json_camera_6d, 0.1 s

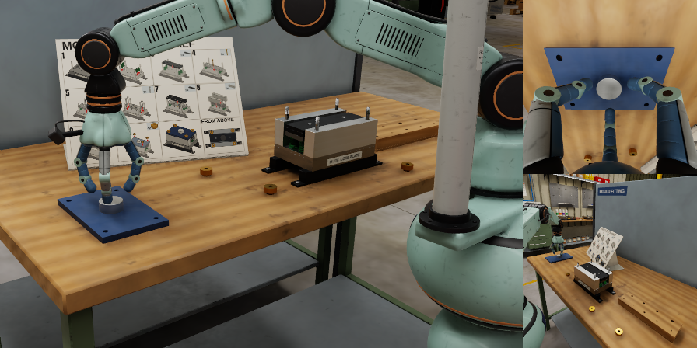R -279 27 1118, -3 94 34, -15 -34 93, 58, tips 0 -37 146, 32 19 147, -32 19 146. Base. Camera 1380, 4 -94 -35
{"arm": {"position": [-0.279, 0.027, 1.118], "rotation": [-0.989, 0.019, -0.148, -0.146, -0.342, 0.928], "gripper": 0.058, "thumb": [0.000, -0.037, 0.146], "index": [0.032, 0.019, 0.147], "middle": [-0.032, 0.019, 0.146]}, "base": [0.000, 0.000, 0.000]}

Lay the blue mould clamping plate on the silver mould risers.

{"arm": {"position": [-0.279, 0.046, 1.125], "rotation": [-0.989, 0.018, -0.149, -0.146, -0.343, 0.928], "gripper": 0.059, "thumb": [0.000, -0.038, 0.147], "index": [0.032, 0.019, 0.147], "middle": [-0.032, 0.018, 0.147]}, "base": [0.000, 0.000, 0.000]}
